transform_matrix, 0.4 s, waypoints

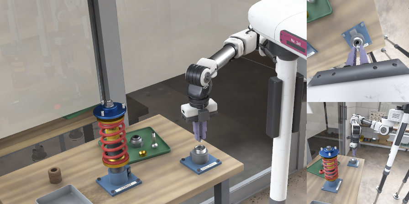R 436 260 112, 0 0 -100, 0 -100 0, 11. Base. Camera -935 875 991, 85 -28 -44, -35 -93 -7
matrix: 1.000 0.000 0.005 0.436 0.000 -1.000 0.001 0.260 0.005 -0.001 -1.000 0.112; gripper: 0.011
base: 0.000 0.000 0.000

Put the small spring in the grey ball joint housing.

matrix: 1.000 0.000 0.005 0.437 0.000 -1.000 0.003 0.261 0.005 -0.003 -1.000 0.086; gripper: 0.009
